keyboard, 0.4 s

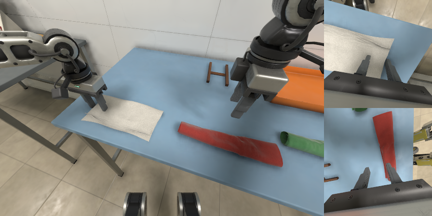R 189 233 215, 1 100 0, -31 1 -95, 47. L -231 332 303, 3 100 -1, -95 3 31, 43. Base. Head 0 49. Camera 345, 0 75 66, 100 0 0

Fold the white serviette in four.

L> d4 s1 x7
